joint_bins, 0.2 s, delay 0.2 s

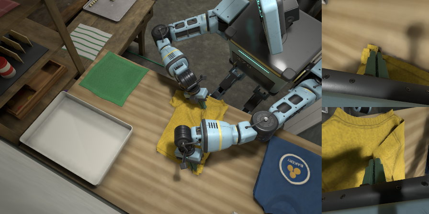R joints 98 40 -76 118 95 -67 51, 393 -39 28, -21 56 -80, -28 75 60, 2. L joints 119 -1 -102 41 73 -101 -115, 655 143 22, 2 52 -85, 40 -79 -47, 2. Torso joints 340. Base. Camera 931 161 991, -34 -32 -89, -74 67 4

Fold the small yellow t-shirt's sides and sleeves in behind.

128 129 129 128 129 127 127 39 128 126 128 124 128 128 126 41 128 128 128 128
